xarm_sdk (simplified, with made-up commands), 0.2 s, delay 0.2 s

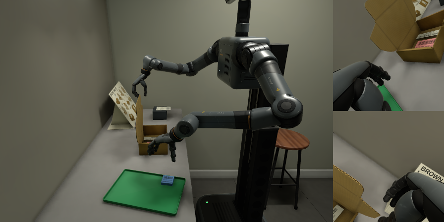R 595 -199 1090, -20 13 -97, 98 -2 -20, 29, tips 17 24 123, 26 69 125, 6 70 124, -15 70 121. L 473 278 936, 12 -6 -99, -81 57 -13, 91, tips 17 7 124, 28 -100 125, 6 -100 124, -17 -101 121. Base. Camera 490 1115 1462, -4 -94 -35, -100 5 -2
right.set_servo_cartesian([595.1, -198.8, 1089.6, -168.1, -7.0, 87.5])
right.set_gripper_position(259)
right.move_thumb(16.8, 23.7, 123.5)
right.move_index(25.5, 69.3, 124.7)
right.move_middle(5.6, 69.7, 124.4)
right.move_ring(-14.6, 69.7, 120.7)
left.set_servo_cartesian([472.9, 277.9, 936.1, -172.7, 1.2, -124.9])
left.set_gripper_position(802)
left.move_thumb(17.0, 6.8, 123.7)
left.move_index(28.5, -100.2, 124.8)
left.move_middle(5.6, -100.4, 124.5)
left.move_ring(-17.4, -100.6, 120.8)
base.move(0.0, 0.0, 0.0)

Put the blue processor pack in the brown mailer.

right.set_servo_cartesian([595.4, -198.7, 1089.5, -168.1, -7.0, 87.5])
right.set_gripper_position(260)
right.move_thumb(17.0, 23.5, 123.7)
right.move_index(25.6, 69.2, 124.8)
right.move_middle(5.6, 69.8, 124.2)
right.move_ring(-14.9, 69.5, 120.6)
left.set_servo_cartesian([459.5, 320.3, 883.4, -176.8, -1.7, -108.2])
left.set_gripper_position(806)
left.move_thumb(17.1, 6.9, 124.2)
left.move_index(28.7, -100.1, 124.8)
left.move_middle(5.6, -100.3, 124.4)
left.move_ring(-17.7, -101.2, 120.7)
base.move(0.1, 0.0, 0.0)
